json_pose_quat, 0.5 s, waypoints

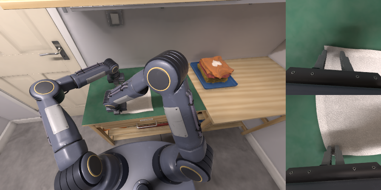R 386 105 817, 23 0 -97, 0 -100 0, 8. L 605 109 828, 21 -3 -98, -1 -100 3, 34. Base. Head -7 54. Camera 45 -7 1451, 58 -7 -81, -12 -99 0
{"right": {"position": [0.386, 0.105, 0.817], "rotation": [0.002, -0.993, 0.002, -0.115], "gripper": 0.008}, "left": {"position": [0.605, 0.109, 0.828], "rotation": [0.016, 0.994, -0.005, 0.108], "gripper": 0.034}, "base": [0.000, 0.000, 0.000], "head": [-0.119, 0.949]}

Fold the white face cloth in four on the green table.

{"right": {"position": [0.387, 0.104, 0.816], "rotation": [0.001, -0.994, 0.004, -0.110], "gripper": 0.005}, "left": {"position": [0.607, 0.120, 0.825], "rotation": [0.035, 0.997, -0.003, 0.071], "gripper": 0.038}, "base": [-0.001, -0.001, 0.000]}
